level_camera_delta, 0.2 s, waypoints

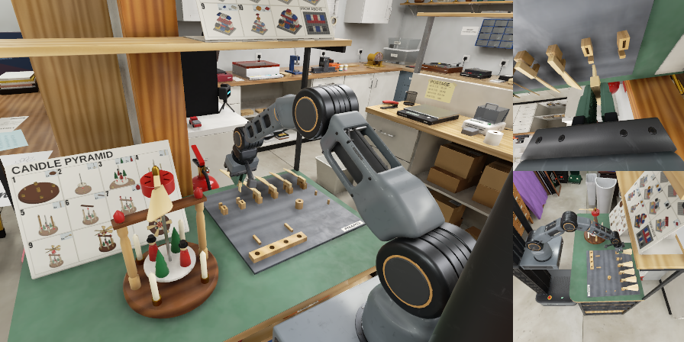R -56 491 875, -20 92 33, -85 0 -52, 11. Base. Camera 622, 1 47 88, 100 -2 0

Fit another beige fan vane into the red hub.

R495489488501501500489 B500500500
